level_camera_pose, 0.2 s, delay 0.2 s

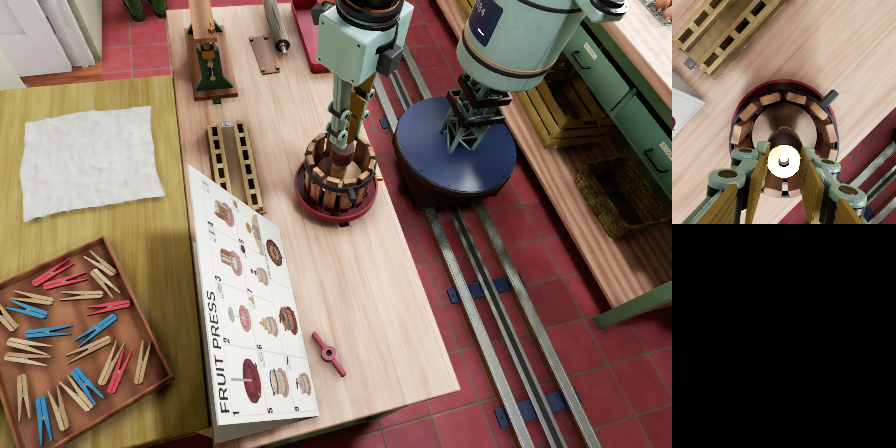R 83 599 544, 0 100 0, 64 0 77, 31. Camera 816, 9 87 49, 99 -11 0
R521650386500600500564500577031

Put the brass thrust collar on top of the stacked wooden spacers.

R521652386500600500564500577022
